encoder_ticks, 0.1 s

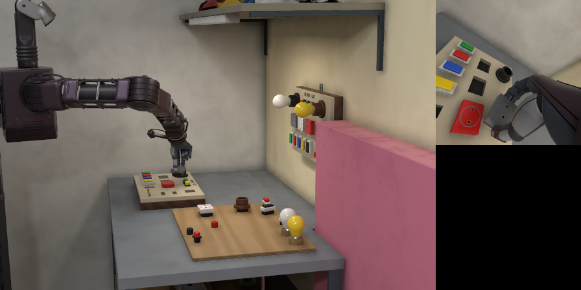R joints 94 40 -118 99 86 -28 5, 515 -72 101, 0 0 -100, 56 83 0, 46, tips 13 9 105, 20 67 106, 5 68 105, -9 36 47, -18 35 43. Torso joints 714. Base. Camera -164 -2043 564, 38 91 -18, 92 -39 -2
3122,2508,708,3179,3026,1727,2101,46,13,9,105,20,67,106,5,68,105,-9,36,47,-18,35,43,714,0,0,2048

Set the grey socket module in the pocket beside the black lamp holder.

3102,2421,740,3139,3100,1717,1999,31,14,20,104,19,60,105,5,63,104,-9,36,47,-18,35,43,713,0,0,2048
